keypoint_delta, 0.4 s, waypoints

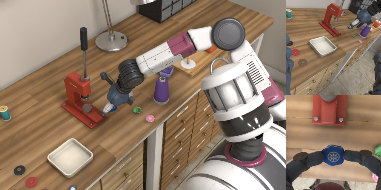R -108 939 897, -33 92 22, 56 1 83, 28, tips 0 -23 129, 23 86 141, 0 22 131, -23 91 138. L -245 807 458, 1 24 97, 97 -25 5, 126, tips 0 76 145, 23 -74 147, 0 -74 147, -23 -74 147. Camera 1932, 1 70 72, 100 -1 0

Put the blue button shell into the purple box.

R631471613461473509432473492t500503499i500500500m500495498r500500500 L500500501499501500499501499
